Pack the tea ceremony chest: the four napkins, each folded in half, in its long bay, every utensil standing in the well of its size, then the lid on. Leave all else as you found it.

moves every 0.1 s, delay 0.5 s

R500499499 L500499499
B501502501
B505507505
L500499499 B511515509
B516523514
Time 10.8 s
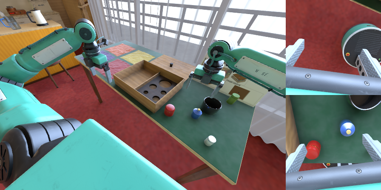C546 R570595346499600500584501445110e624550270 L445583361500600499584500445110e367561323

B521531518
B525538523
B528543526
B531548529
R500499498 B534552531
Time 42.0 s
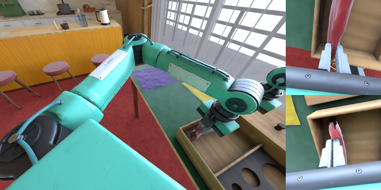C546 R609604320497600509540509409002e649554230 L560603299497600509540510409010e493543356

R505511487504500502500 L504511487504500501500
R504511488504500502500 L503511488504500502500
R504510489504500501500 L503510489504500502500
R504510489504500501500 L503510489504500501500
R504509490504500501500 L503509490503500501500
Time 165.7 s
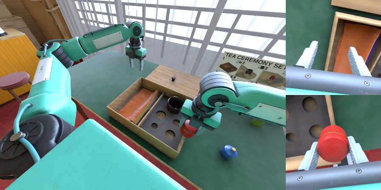C546 R544601300499600499583500444055e629554264 L489589393500600500583500445060e405552357

R484508527
R485513524
R488515518
R493515512500500500500
R497514506
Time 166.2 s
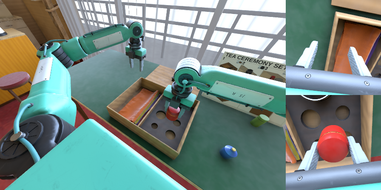C546 R532602320500600500583500444055e615552277 L489589393500600500583500445060e405552356

R498513503
R499512500
R499511499
R500509499
R500507500
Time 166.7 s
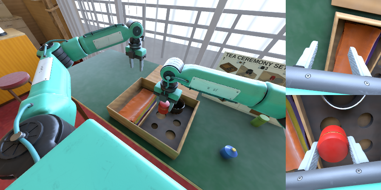C546 R525609332500600500583500444055e606556284 L489589393500600500583500445060e405552356

R500506499
R500505498
hold
R501500499
hold
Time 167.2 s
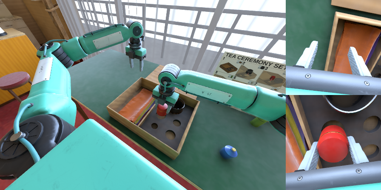C546 R525616333500600500583500444055e605560285 L489589393500600500583500445060e405552356

hold
hold
R500501498
R500504498
R500505498
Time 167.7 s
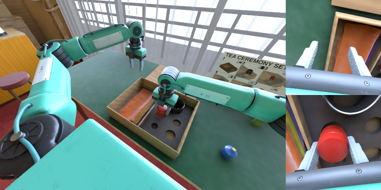C546 R525618333500600500583500444055e605561285 L489589393500600500583500445060e405552356

R500505499
R500504499
R500504499
R500504499
R500505499
R500505498
